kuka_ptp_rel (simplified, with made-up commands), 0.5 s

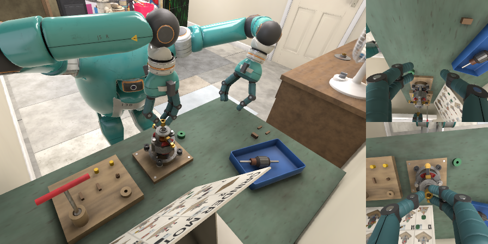R joints 144 56 -83 99 116 -94 -20, 474 -58 166, 0 0 -100, -8 100 0, 6, tips 0 -12 145, 12 11 147, -12 12 146. L joints 111 96 -59 114 -58 79 54, 467 222 131, 5 -42 -91, 99 12 0, 49, tips 0 34 146, 12 -33 147, -12 -33 147. Torso joints 315. Base. Camera 854 -263 526, -62 45 -65, 54 84 7

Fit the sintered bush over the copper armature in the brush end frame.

R: PTP_REL {A1 -2.06, A2 0.12, A3 -0.42, A4 2.01, A5 -1.80, A6 2.01, A7 0.92}
R: GRIP(0.0)
L: GRIP(49.9)
